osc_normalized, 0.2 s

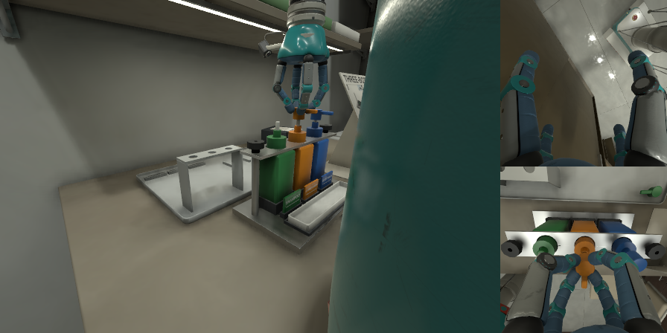R 244 -466 194, 0 -1 -100, -85 -52 1, 17, tips 0 -14 122, 17 0 122, 0 16 123, -14 0 123. L 358 397 278, 0 0 -100, 0 -100 0, 126, tips 0 73 123, 73 0 123, 0 -73 123, -73 0 123. Base. Head -60 20. Camera 123 -80 223, 47 -81 -35, -86 -51 0

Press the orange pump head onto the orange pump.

[-0.002, -0.001, -0.036, 0.000, 0.000, 0.000, 0.99, 0.000, 0.097, -0.097, -0.119, 0.000, -0.159, 0.000, -0.118, -0.166, 0.116, 0.000, -0.163, 0.000, 0.000, 0.000, 0.000, 0.000, 0.000, -1.00, 0.000, 0.000, 0.000, 0.000, 0.000, 0.000, 0.000, 0.000, 0.000, 0.000, 0.000, 0.000, 0.000, 0.000, 0.000, 0.000, 0.000]
